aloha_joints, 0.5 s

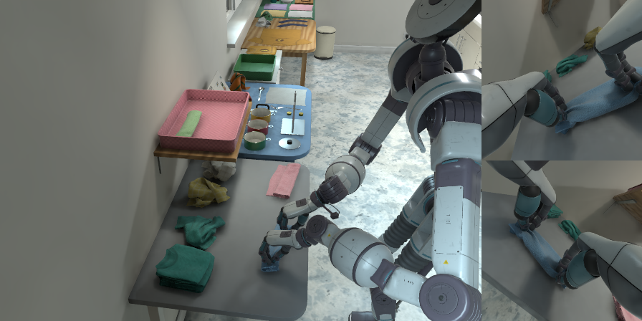R joints 27 20 -65 117 -22 -81 59, 463 94 772, 20 -3 -98, 97 14 19, 0, tips 22 47 154, 30 67 156, 6 65 155. L joints 17 59 -44 123 -6 -50 65, 514 251 778, 23 1 -97, -96 13 -23, 0, tips 22 -52 153, 30 -72 154, 5 -65 154. Torso joints 535. Base. Camera 456 1285 1892, 13 -82 -56, -99 -15 -1
[0.295, 1.021, -0.774, 2.147, -0.105, -0.877, 1.139, 0.00, 0.022, -0.052, 0.153, 0.030, -0.072, 0.154, 0.005, -0.065, 0.154, 0.479, 0.348, -1.142, 2.036, -0.393, -1.422, 1.032, 0.00, 0.022, 0.047, 0.154, 0.030, 0.067, 0.156, 0.006, 0.065, 0.155, 0.535, 0.000, 0.000, 0.000]

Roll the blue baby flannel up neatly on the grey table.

[0.334, 1.055, -0.788, 2.173, 0.001, -0.897, 1.087, 0.00, 0.023, -0.059, 0.151, 0.029, -0.067, 0.153, 0.006, -0.063, 0.153, 0.504, 0.351, -1.103, 2.065, -0.284, -1.440, 0.982, 0.00, 0.022, 0.058, 0.150, 0.029, 0.058, 0.152, 0.006, 0.060, 0.153, 0.535, 0.000, 0.000, 0.000]
